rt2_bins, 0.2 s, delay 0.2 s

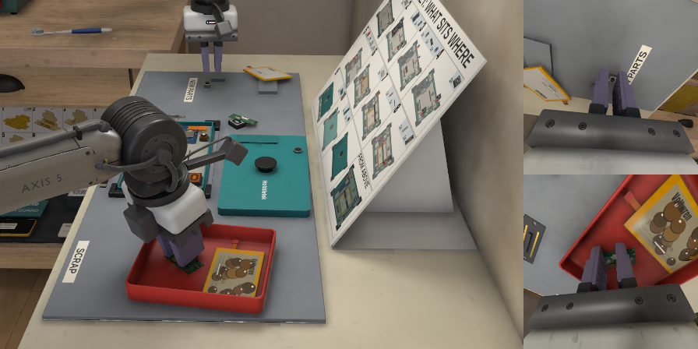R 658 -106 29, 14 20 -97, 82 -58 0, 17. L 581 383 68, 0 -3 -100, -96 -28 1, 10. Base. Camera 850 -690 518, -13 84 -53, 99 16 1

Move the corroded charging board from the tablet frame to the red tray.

0 128 128 130 128 128 128 193 149 151 125 121 130 153 212 128 128 128
